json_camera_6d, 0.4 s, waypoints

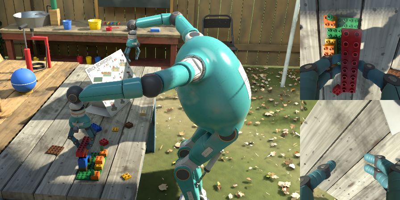R -123 -290 2323, -2 90 43, -76 27 -59, 54, tips 0 -36 146, 12 35 147, -12 35 146. L -283 189 1407, 4 90 43, -100 1 9, 25, tips 0 21 145, 12 -21 146, -12 -21 146. Base. Camera 887, 0 -90 -43
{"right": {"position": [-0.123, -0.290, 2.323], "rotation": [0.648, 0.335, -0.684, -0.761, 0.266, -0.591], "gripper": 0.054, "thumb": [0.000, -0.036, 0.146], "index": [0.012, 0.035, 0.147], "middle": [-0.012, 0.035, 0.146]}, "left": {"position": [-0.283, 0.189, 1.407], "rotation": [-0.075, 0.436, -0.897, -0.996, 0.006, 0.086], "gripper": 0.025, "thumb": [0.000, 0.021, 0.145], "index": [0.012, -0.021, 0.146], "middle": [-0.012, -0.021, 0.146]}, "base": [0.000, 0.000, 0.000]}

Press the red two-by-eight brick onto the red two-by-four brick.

{"right": {"position": [-0.124, -0.289, 2.323], "rotation": [0.648, 0.335, -0.684, -0.761, 0.268, -0.591], "gripper": 0.053, "thumb": [0.000, -0.036, 0.146], "index": [0.012, 0.035, 0.147], "middle": [-0.012, 0.035, 0.146]}, "left": {"position": [-0.283, 0.204, 1.414], "rotation": [-0.076, 0.437, -0.896, -0.996, 0.011, 0.090], "gripper": 0.010, "thumb": [0.000, -0.002, 0.134], "index": [0.012, -0.002, 0.140], "middle": [-0.012, -0.004, 0.140]}, "base": [0.000, 0.000, 0.000]}
